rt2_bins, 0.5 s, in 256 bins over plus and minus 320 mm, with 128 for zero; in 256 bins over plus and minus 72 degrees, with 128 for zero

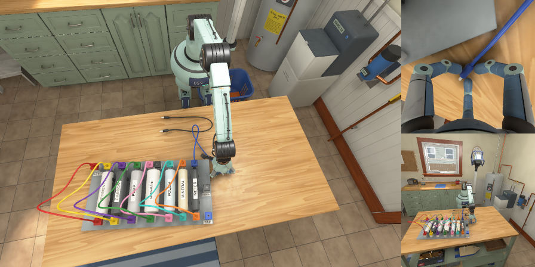R 665 -10 5, 9 6 -99, -50 86 1, 26, tips 0 -21 133, 18 10 132, -18 11 132. Base. Camera 884 -197 937, -42 12 -90, 19 98 4

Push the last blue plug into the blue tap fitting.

0 127 127 128 128 128 127 207 128 128 128 128 128 128 128 128 128 128 128 128
